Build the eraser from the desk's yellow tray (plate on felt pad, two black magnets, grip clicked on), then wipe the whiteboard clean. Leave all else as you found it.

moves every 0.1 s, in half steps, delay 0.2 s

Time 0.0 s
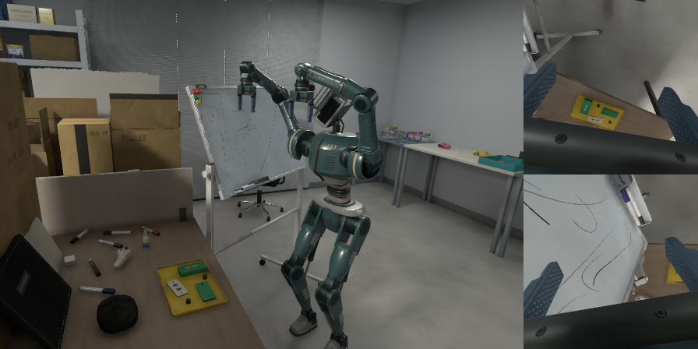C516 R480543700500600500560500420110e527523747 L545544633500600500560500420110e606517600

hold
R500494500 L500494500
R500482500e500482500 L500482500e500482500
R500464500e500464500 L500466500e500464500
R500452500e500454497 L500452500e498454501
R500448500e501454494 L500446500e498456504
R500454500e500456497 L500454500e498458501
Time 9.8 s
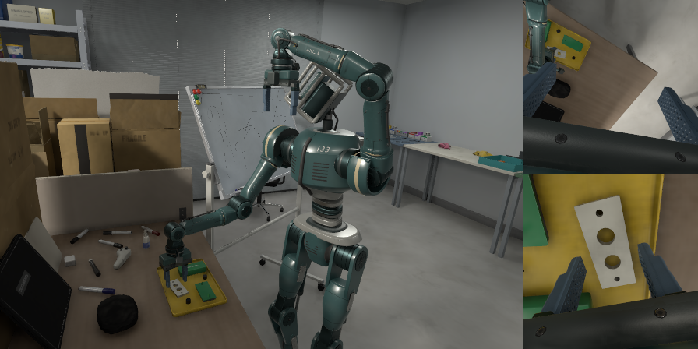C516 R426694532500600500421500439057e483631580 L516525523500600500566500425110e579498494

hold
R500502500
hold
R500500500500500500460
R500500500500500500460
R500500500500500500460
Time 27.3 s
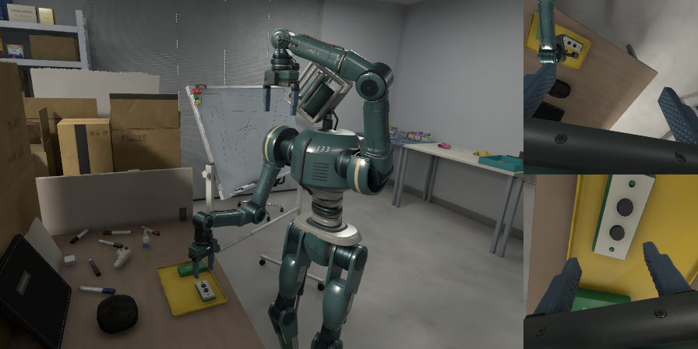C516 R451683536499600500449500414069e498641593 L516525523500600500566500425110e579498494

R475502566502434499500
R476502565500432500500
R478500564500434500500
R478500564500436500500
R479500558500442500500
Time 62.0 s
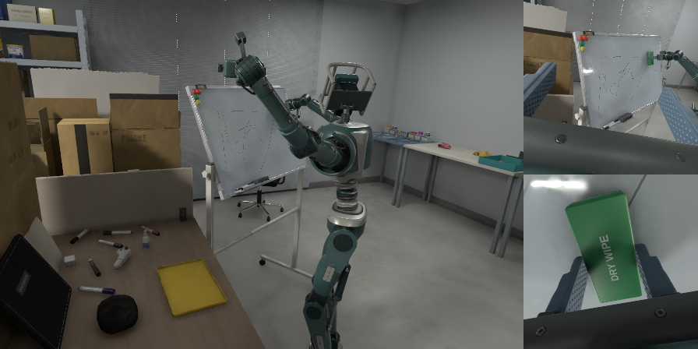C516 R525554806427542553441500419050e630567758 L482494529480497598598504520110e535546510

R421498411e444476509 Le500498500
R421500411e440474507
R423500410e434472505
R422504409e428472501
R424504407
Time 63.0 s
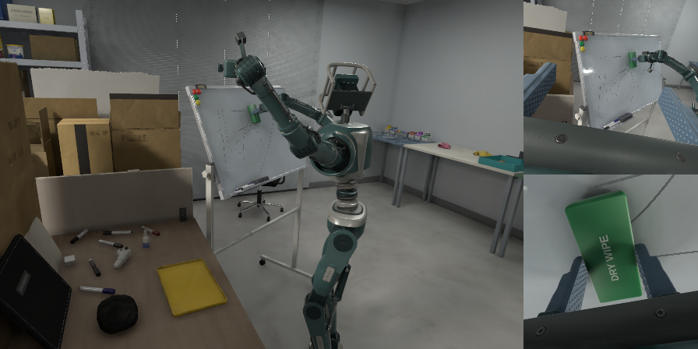C516 R489552758427542554441501419050e596555759 L482494529480497598598504520110e535546510

R426504411e409474458
R426506411498500501500e413478453
R426504411e411480444
R426504411e415484439
R426506411e420484433
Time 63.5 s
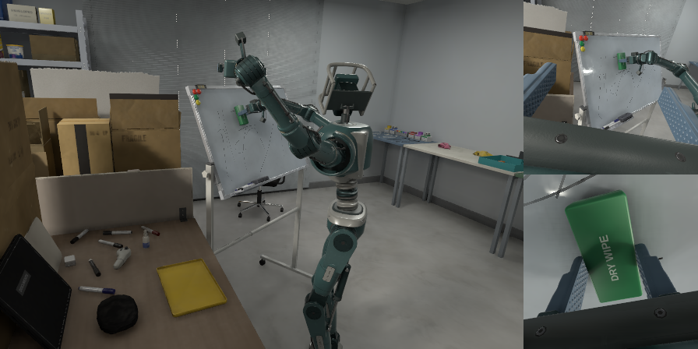C516 R472552734427542554441500419050e572548750 L482494529480497598598504520110e535546510

R429506411
R426506411
R428506409
R429508411
R435514413e448500409
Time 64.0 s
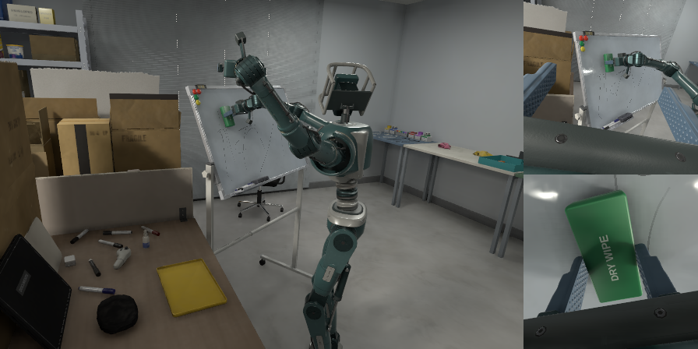C516 R454552709427542554441500419050e551544731 L482494529480497598598504520110e535546510

R463546427e465510439
R494578445
R518598464
R531600482
R546574521e518526551
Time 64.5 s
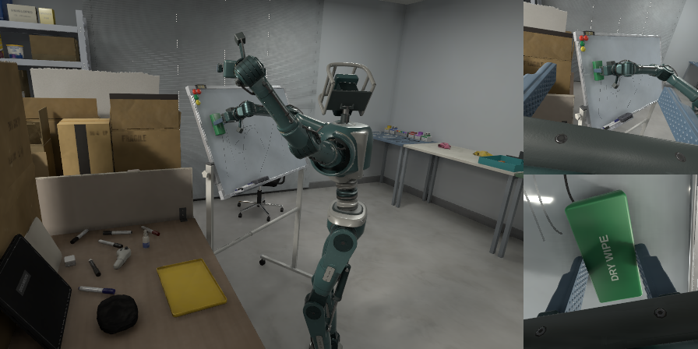C516 R446562690426541554441500419050e540546713 L482494529480497598598504520110e535546510

R558544561e541510579
R565518591e556506593
R565508601e566506593
R564504602e576502588
R561504599
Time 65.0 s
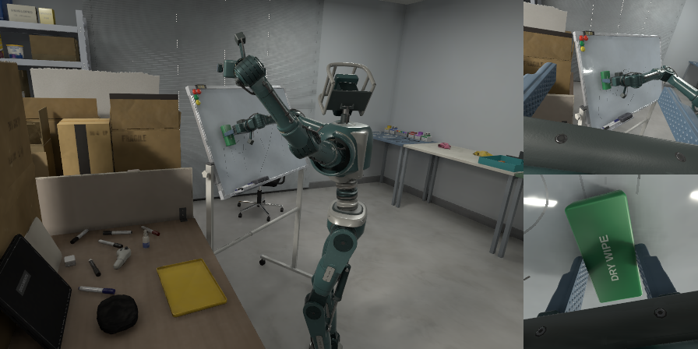C516 R461575700426542553442500419050e546552728 L482494529480497598598504520110e535546510

R562504601
R564504602
R564506602e599514563
R562506601e606512556
R564506602e610518548
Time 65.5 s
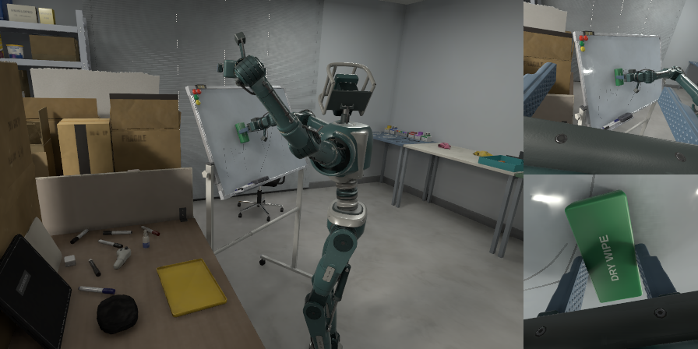C516 R478575724426542553442500419050e567554748 L482494529480497598598504520110e535546510

R564506602e614522540
R565506604501502502500
R565506604
R565506604
R564506602
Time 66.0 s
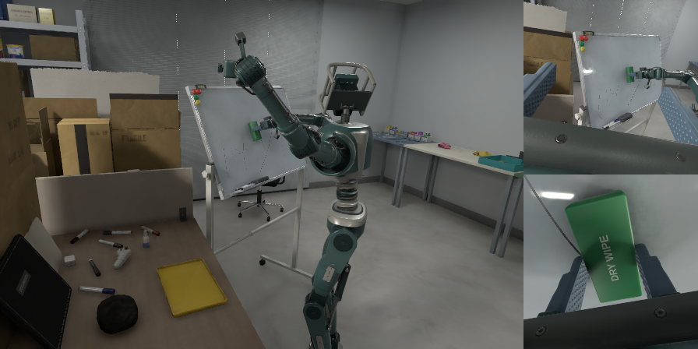C516 R495575748426542553441499419050e595559760 L482494529480497598598504520110e535546510

R564506602
R565506604503500500500
R565506604
R565508601
R567514600
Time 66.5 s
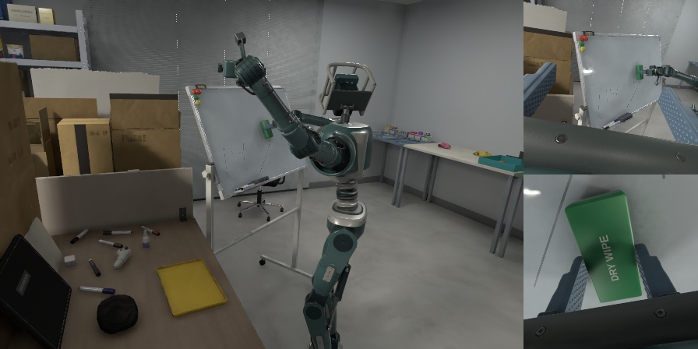C516 R513576772426542553442500419050e623567760 L482494529480497598598504520110e535546510

R567518597e566526471
R569520596e557526473
R564520589
R540516560
R513510528
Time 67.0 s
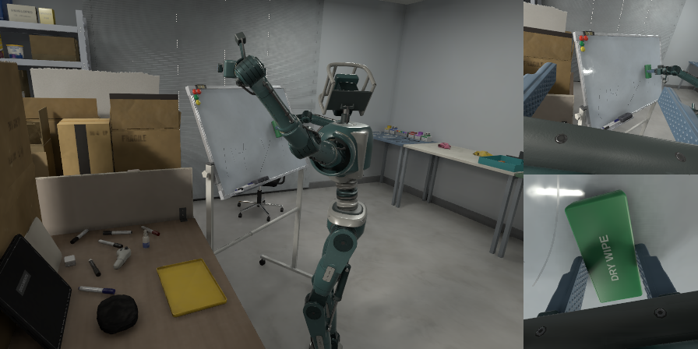C516 R531578795426542553442499419050e642573753 L482494529480497598598504520110e535546510

hold
hold
R522506543
R550508580
R564510597e522506486
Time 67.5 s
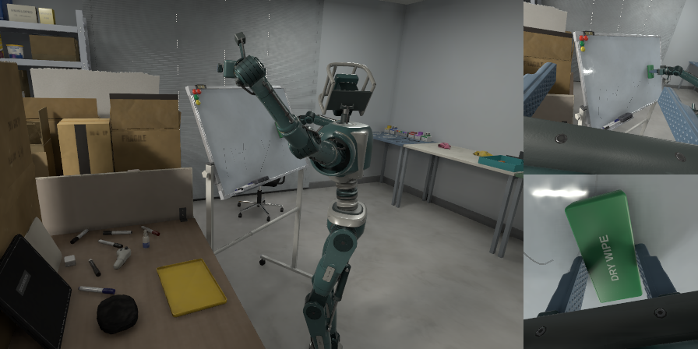C516 R536579800426542553442500419050e646574751 L482494529480497598598504520110e535546510

R565518591e513512490
R555548554
R544584512
R533604481
R517600462500500500500
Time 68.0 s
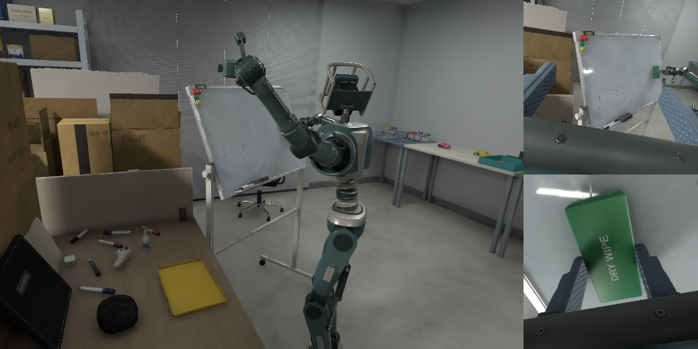C516 R552586818426541553441500419050e652576747 L482494529480497598598504520110e535546510

R480568440e515522484
R447534419e498532497
R430520410e485534506
R434526407e482530509
R445544409e482534506
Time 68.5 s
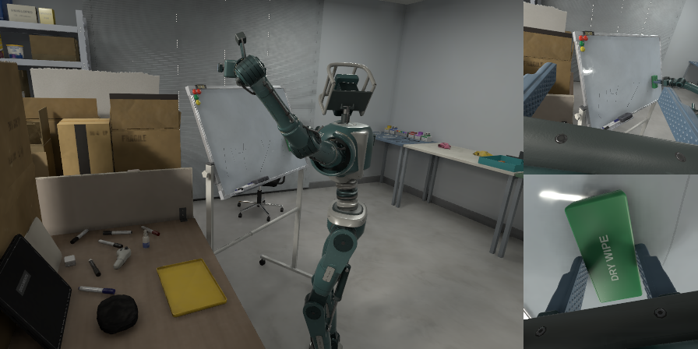C516 R551602803427542554441500419050e659581741 L482494529480497598598504520110e535546510

R451550414e478536507
R439514425
R423470437e438476551
R414446442e419438565
R412448439e411428564
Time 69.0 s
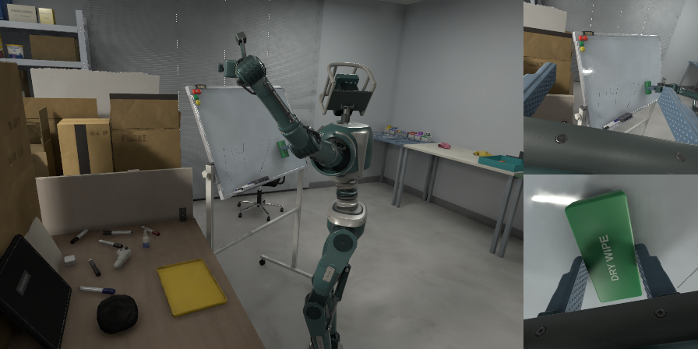C516 R538608780426542553441500419050e654588743 L482494529480497598598504520110e535546510

R416468428e399426558
R418486417e387428549
R419500408e373436540
R421502407e362436526
R422504409
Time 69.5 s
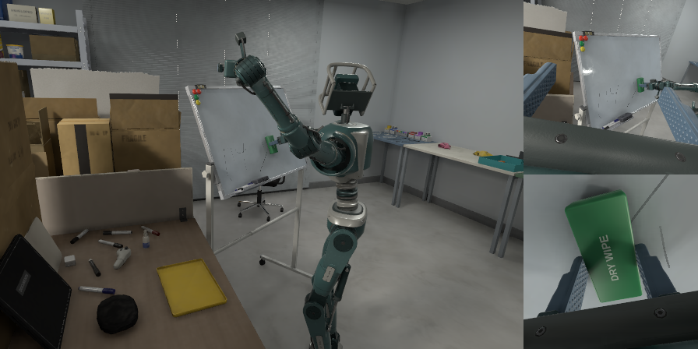C516 R518598761426542553441500419050e631572758 L482494529480497598598504520110e535546510

R423502410
R423502410
R423504410e356464468
R423504410e361472454
R422504409e369480445
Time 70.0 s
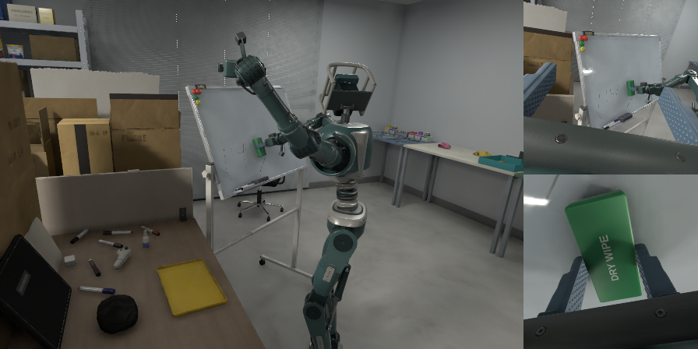C516 R500598736427542553441500419050e595558759 L482494529480497598598504520110e535546510

R424504407e381488437
R426504411e392492428
R426504411e401498424
R425502409498500501500e411506424
R425502409e419508418
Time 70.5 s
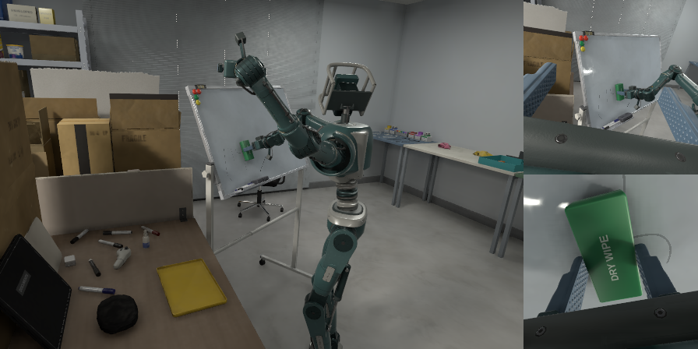C516 R482598712427542553441501419050e563552745 L482494529480497598598504520110e535546510

R426504411e428508414
R426504411e435512409
R433510413e443520410
R455540423e455532423
R485572436e466544438
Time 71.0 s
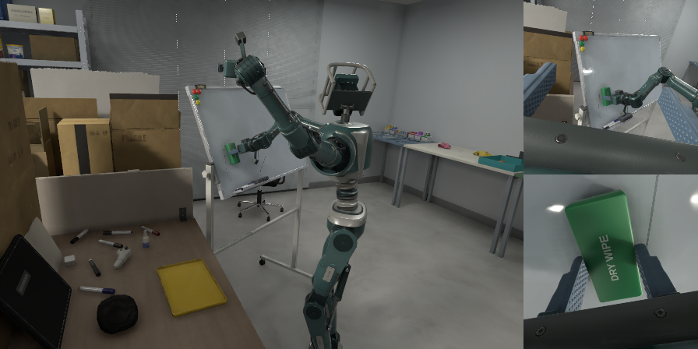C516 R464598687426541554441500419050e542554723 L482494529480497598598504520110e535546510

R510596453e475556454
R526598475e486552475
R544574519
R558540564
R565518594e538492584
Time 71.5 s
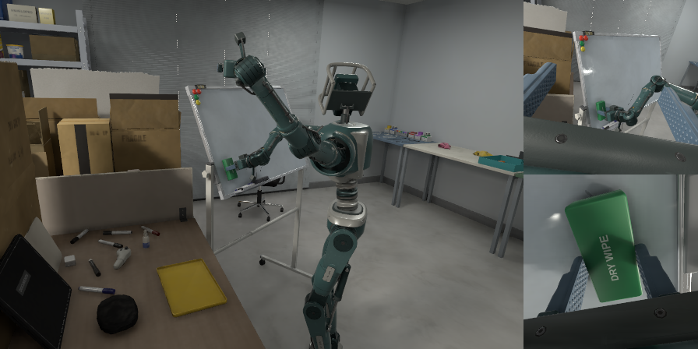C516 R465617674426541553442500419050e534565708 L482494529480497598598504520110e535546510

R565508601e549482593
R564504602e556484588
R564504602e563488585
R563502605e573486585
R563502605e582484583
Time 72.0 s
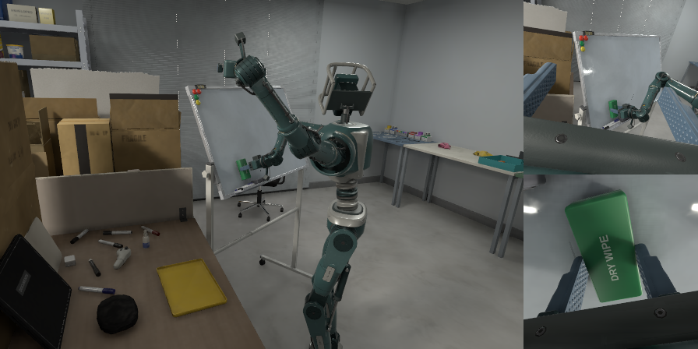C516 R483620695426542553442500419050e544564728 L482494529480497598598504520110e535546510

R563504605
R563504605e614514582
R563502605e634532580
R562496606501502502500e649536569
R556486608e658526552
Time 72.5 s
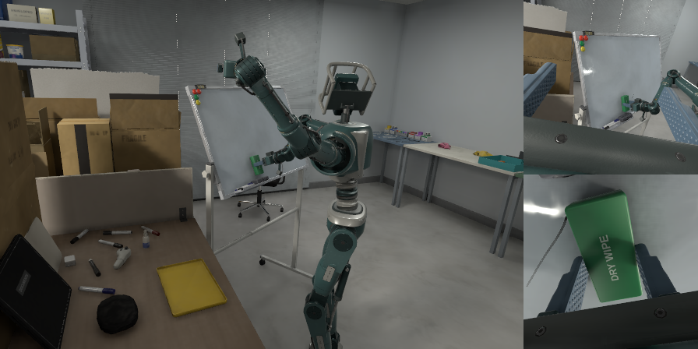C516 R501620720426542553442500419050e567562749 L482494529480497598598504520110e536546510

R552480611
R550474610
R550472607
R549462596503502500500
R547450583
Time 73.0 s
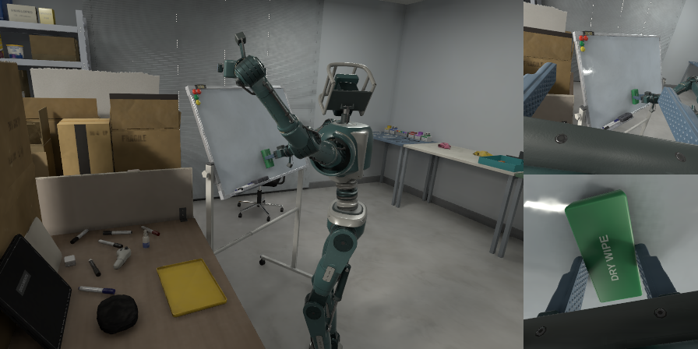C516 R516615745426542553442499419050e608568761 L482494529480497598598504520110e535546510

R547442573499500496500
R548440564496498491500
R547446557488498481500
R545458547484496472500
R548470517482492469500
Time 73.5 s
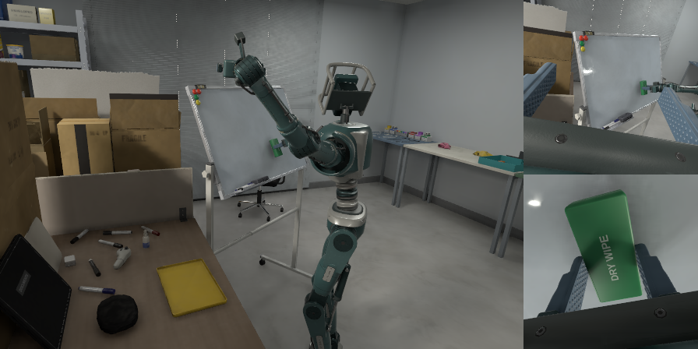C516 R528602765428547552442501419050e639574754 L482494530480497598598504520110e535546510

R551482485481492467500
R541500452482492466500
R530518430482492466500
R520530420481494464500
R519532418479494466500
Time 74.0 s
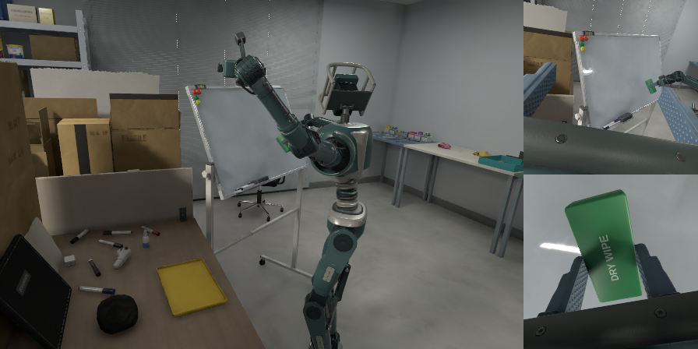C516 R540597763443573538448503415050e645574752 L482494530480497598598504520110e535546510

R518532417481494467500
R519532418481494467500
R520530420482492466500
R519526426482492469500
R513516453487496480500
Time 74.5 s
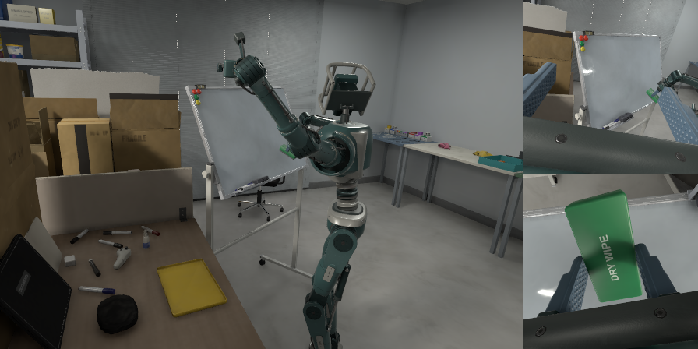C516 R545604742467592520453503412050e634570757 L482494530480497598598504520110e535546510

hold
hold
hold
hold
R508510467493498488500
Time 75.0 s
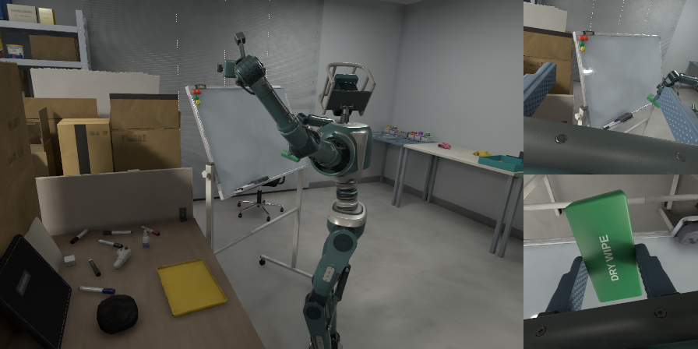C516 R548607734478597513456502410050e627568759 L482494530480497598598504520110e535546510

R515520434485494474500
R519524421483492468500
R518524424484494472500
R515520434490498483500e454488505
R511516447e467490502
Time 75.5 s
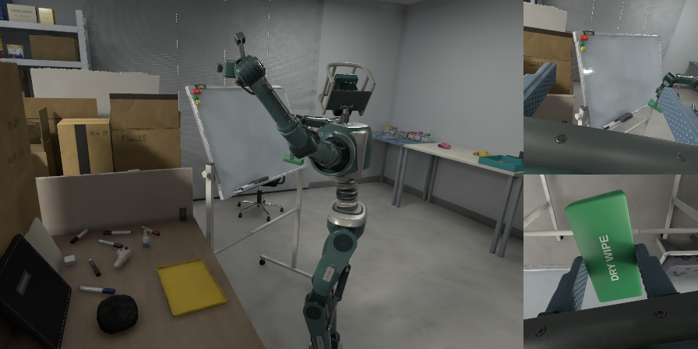C516 R551611721495600503460501408050e617565761 L482494530480497598598504520110e535546510

R506508471e486490501
Re494496499
hold
hold
B500501501
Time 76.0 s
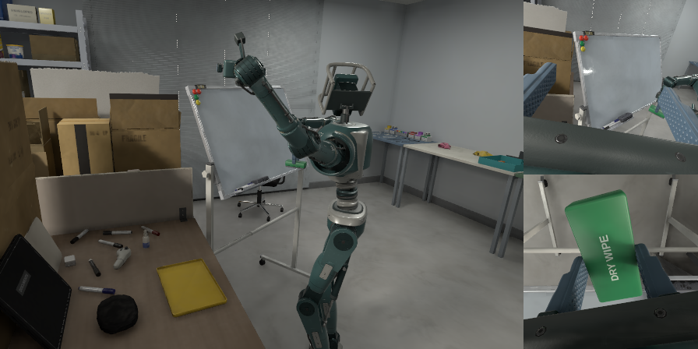C516 R553614712500600500460500408050e610563761 L482494529480497598598504520110e535546510

B498505508
B495511520
B491519534
B488526545
B485530552
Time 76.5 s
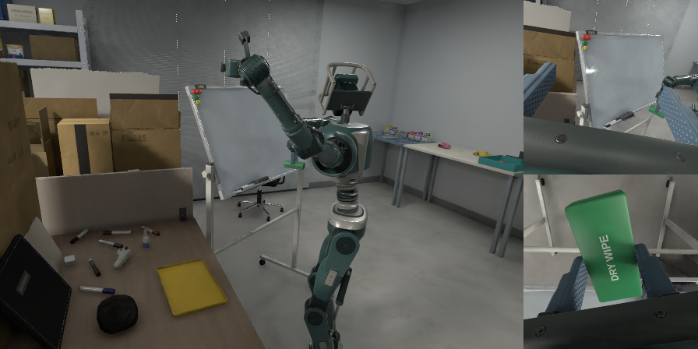C516 R550614708500600500464500407050e607563759 L486494523477498597597504523110e538546506

B485531555
B485530554
B487526547
B490521537
B494514525
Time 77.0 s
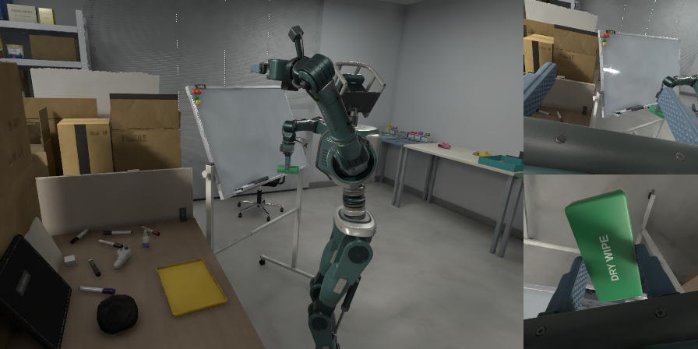C516 R538614678500600500482500402050e584563741 L511494484458497591591504542110e565546480

B498506512
B506504510
B517509521
B528518539
B537525553
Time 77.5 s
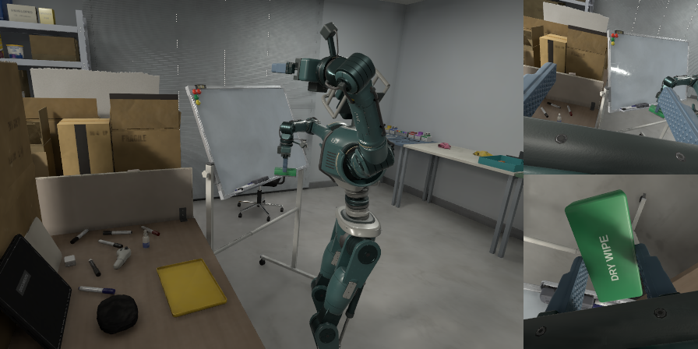C516 R534614668500600500490500401050e575563732 L521493472452498587587504548110e577546470

B545531564
B548534569
B549535571
B546532567
B542529560
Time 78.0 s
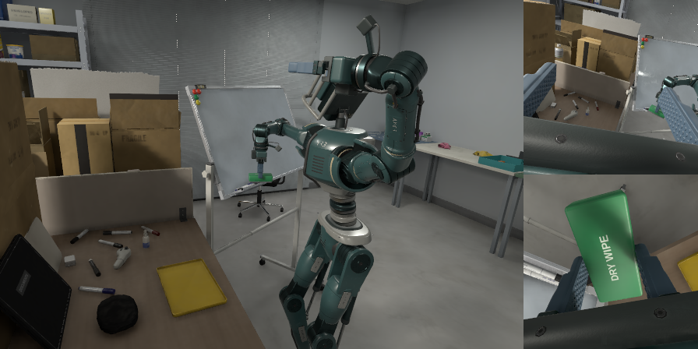C516 R499614635500600500511500401050e530563709 L529494441434498575575504566110e584546453

B534523549
B523516534
B512508518
hold
hold
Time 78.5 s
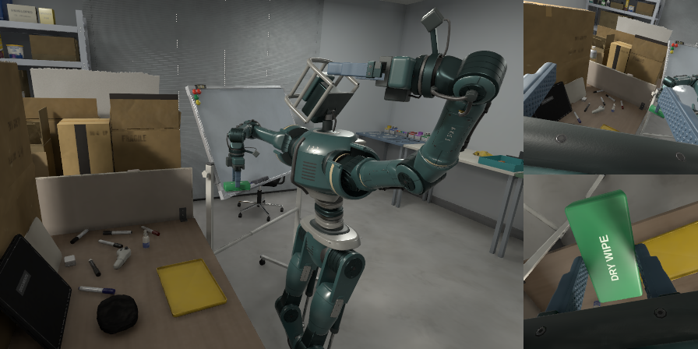C516 R476614601500600501529501404050e489563677 L541494415421497562562504579110e594546437

hold
hold
hold
hold
hold
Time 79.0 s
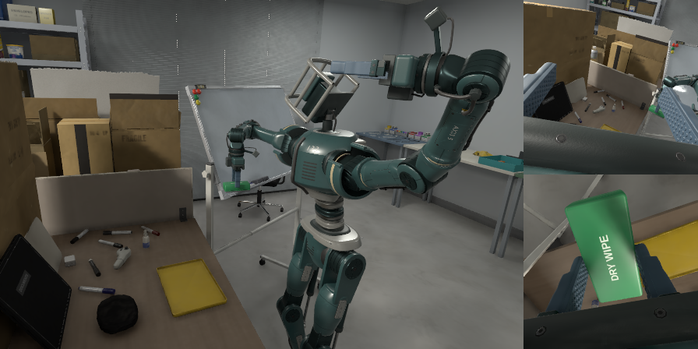C516 R477614601500600500529500404050e488563676 L541494416421498562562504579110e594546436

R488516487
R473534470
R458552457
R448564447
R444572442
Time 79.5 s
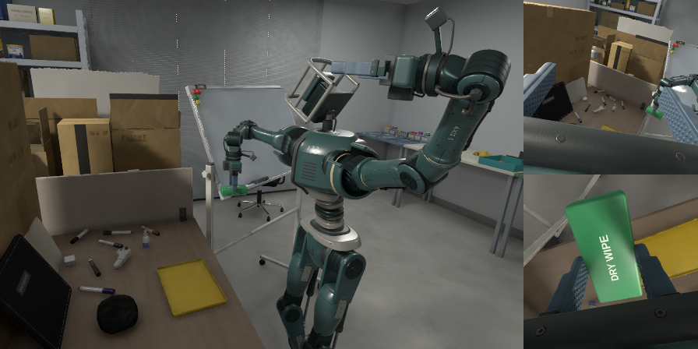C516 R473619597500600500529500404050e485563673 L541494416421497562562504579110e594546436

R443574440
R441576437
R441576437e455522426
R441576437e462526429
R439574438e467532425
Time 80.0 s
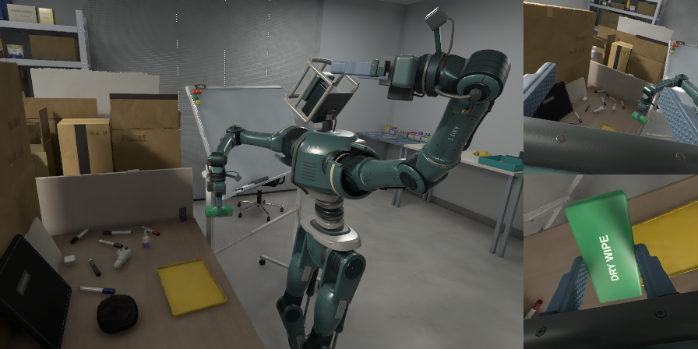C516 R458639582500600501529501404050e471568656 L541494416421498562562504579110e594546436

R440574440e471536422
R439576438498500501500e476536418
R442578439
R444582442
R453586450
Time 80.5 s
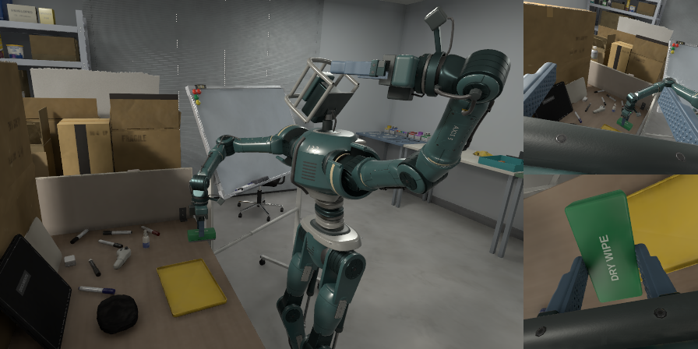C516 R442659566500600501529501404050e462577635 L541494416421498562562504579110e594546436

R462590459
R472588473
R482578483499500498500
R491562492
R496546495e509522476
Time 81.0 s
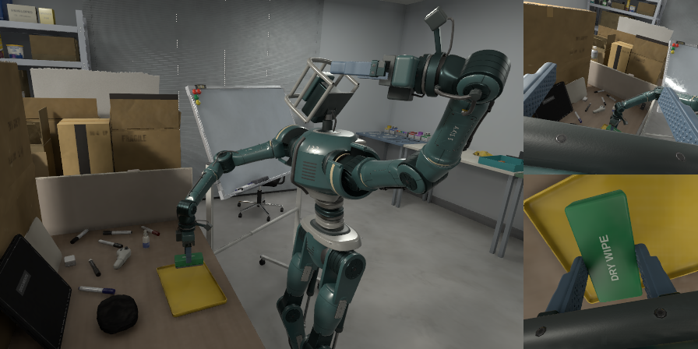C516 R432682555500600501530501404050e462591616 L541494416421498562562504579110e595546436

R497532500
R498524501
R501520502
R502516499
R499508498
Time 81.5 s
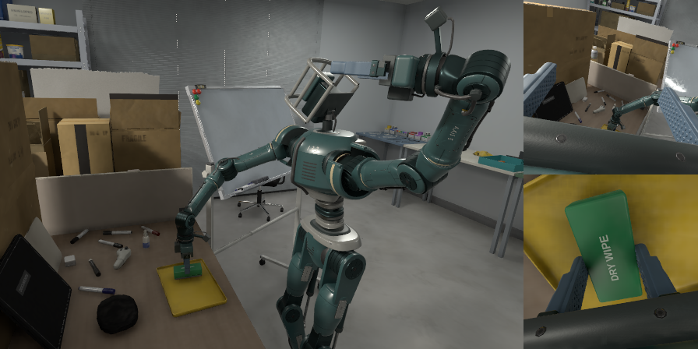C516 R431692555501600500530500405050e465598609 L541494416421498562562504579110e594546436

R500506500500500500500
R501506502
hold
R501506502500500500515
R501504502
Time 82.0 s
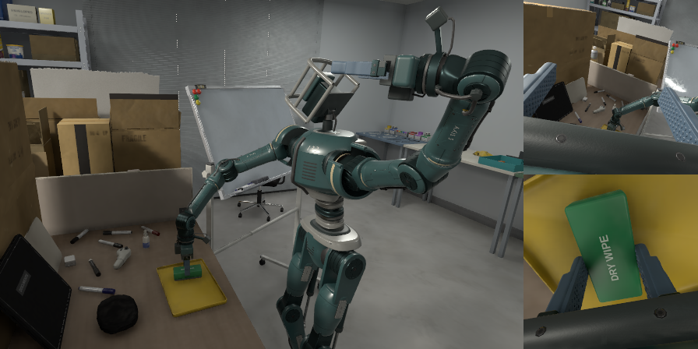C516 R431693554499600500530500404050e465599609 L541494416421497562562504579110e594546436

R501502502
hold
R500498503499500498540
R501476502499500498540
R503450500500500500536
